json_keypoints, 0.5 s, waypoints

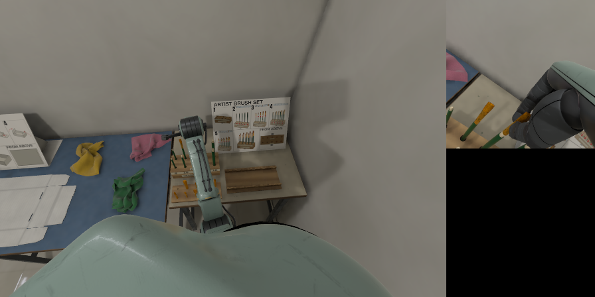R 409 505 999, 1 8 -100, 69 72 6, 0, tips 19 46 149, 22 66 150, 8 53 80, -13 50 70. Base. Head 40 54. Camera 86 46 1677, 45 37 -81, 64 -77 0
{"arm": {"points": [407.8, 496.1, 1118.5, 402.5, 498.0, 998.2, 416.2, 512.5, 999.5], "thumb": [19.1, 45.7, 148.6], "index": [22.1, 65.8, 150.3], "middle": [8.3, 52.6, 79.7], "ring": [-13.3, 50.1, 70.5]}, "base": [0.0, 0.0, 0.000], "head": [0.692, 0.951]}

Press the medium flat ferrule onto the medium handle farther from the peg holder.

{"arm": {"points": [407.8, 496.2, 1113.2, 402.6, 498.1, 992.9, 416.3, 512.6, 994.2], "thumb": [21.4, 51.8, 146.7], "index": [22.7, 60.3, 148.3], "middle": [8.3, 53.6, 78.7], "ring": [-13.3, 50.0, 70.8]}, "base": [0.1, -0.1, 0.000], "head": [0.690, 0.951]}
